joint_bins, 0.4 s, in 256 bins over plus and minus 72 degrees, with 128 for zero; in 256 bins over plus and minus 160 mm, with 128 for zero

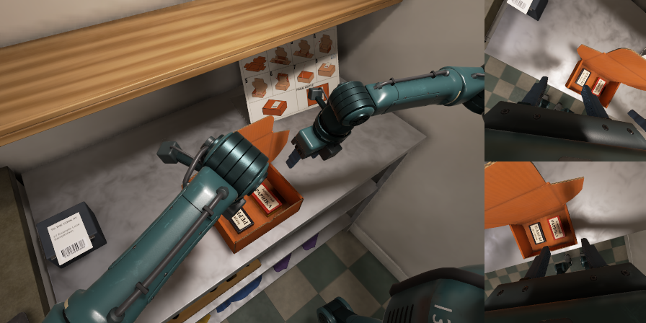R joints 106 31 -94 106 90 -83 78, 471 -78 236, 26 4 -96, -4 -100 -6, 60. L joints 114 49 -91 117 91 -93 87, 445 192 299, 36 7 -93, 32 -95 6, 65. Torso joints 442. Base. Camera 205 286 751, 50 -36 -79, -54 -84 4

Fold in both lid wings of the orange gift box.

128 128 128 128 128 128 128 140 128 128 128 128 128 128 128 151 128 132 111 135
